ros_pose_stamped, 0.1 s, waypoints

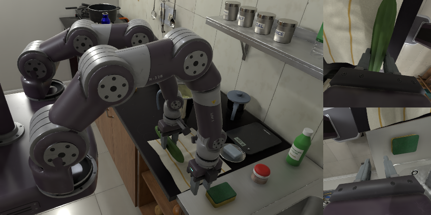R 439 -219 121, 1 0 -100, 100 -1 1, 38. L 474 55 65, -1 1 -100, -100 0 1, 39. Base. Camera 56 -612 789, 40 72 -57, 89 -45 6
right_pose: {position: {x: 0.4394, y: -0.2187, z: 0.1208}, orientation: {x: 0.711, y: 0.703, z: 0.001, w: 0.003}}
right_gripper: {position: 0.0380}
left_pose: {position: {x: 0.4743, y: 0.0545, z: 0.0653}, orientation: {x: 0.706, y: -0.708, z: -0.006, w: 0.002}}
left_gripper: {position: 0.0387}
base: {forward: 0.0000, left: 0.0000, turn_left: 0.000}

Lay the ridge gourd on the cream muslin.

right_pose: {position: {x: 0.4394, y: -0.2184, z: 0.1208}, orientation: {x: 0.707, y: 0.707, z: 0.001, w: 0.003}}
left_pose: {position: {x: 0.5378, y: 0.0133, z: 0.0365}, orientation: {x: 0.706, y: -0.708, z: -0.002, w: 0.001}}
left_gripper: {position: 0.0330}
base: {forward: 0.0000, left: -0.0008, turn_left: 0.000}
